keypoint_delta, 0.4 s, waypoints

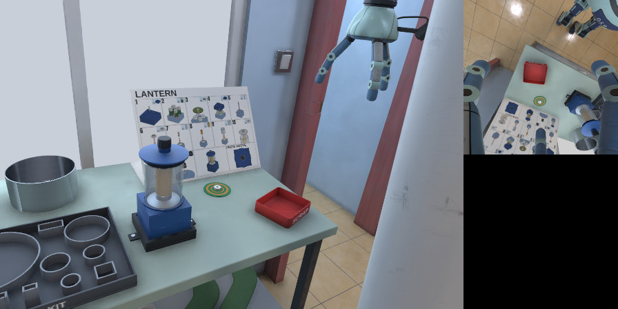R 278 111 659, 0 100 0, -89 0 -46, 142, tips 0 -82 147, 71 41 147, -71 41 147. Camera 503, 4 41 91, 99 -10 0

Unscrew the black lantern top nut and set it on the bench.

R481498500489499483510500517t500512500i490494500m510494500
